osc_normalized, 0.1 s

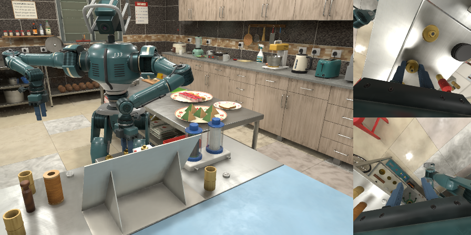R 301 -301 201, 0 0 -100, -99 -15 0, 47. L 459 178 111, 0 0 -100, 61 79 0, 32. Base. Camera 1472 484 648, -94 -8 -34, -9 100 0

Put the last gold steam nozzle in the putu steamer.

[0.000, 0.000, 0.000, 0.000, 0.000, 0.000, 0.14, -0.001, 0.000, 0.000, 0.012, -0.016, -0.358, 0.66, 0.000, 0.000, 0.000]
